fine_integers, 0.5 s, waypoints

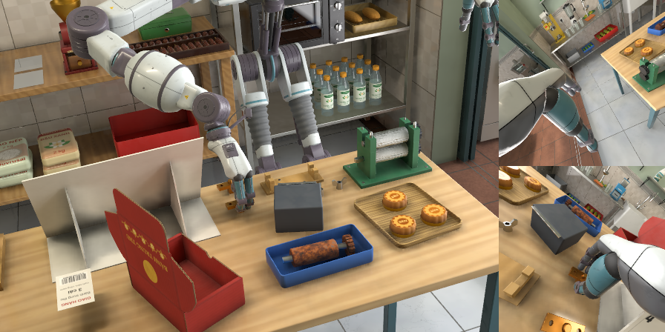R 690 -375 37, 0 -1 -100, 100 3 0, 30, tips 22 33 153, 30 83 154, 6 84 154. L 546 422 300, 0 0 -100, -100 0 0, 119, tips 21 14 152, 30 -130 154, 6 -130 154. Base. Camera 2026 -712 959, -83 23 -51, 31 95 -9
68957,-37528,3691,21871,22510,-105,2952,2178,3346,15296,2995,8290,15437,591,8385,15392,54565,42229,29965,22216,-22206,-5,11900,2138,1351,15194,2994,-12959,15360,578,-13010,15449,0,0,0

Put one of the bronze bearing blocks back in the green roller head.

68982,-37576,3634,21865,22500,88,1949,2090,3883,15302,2994,8062,15451,593,7618,15398,54560,42252,29958,22216,-22208,-5,11900,2138,1351,15194,2994,-12959,15360,578,-13010,15449,31,-31,-2
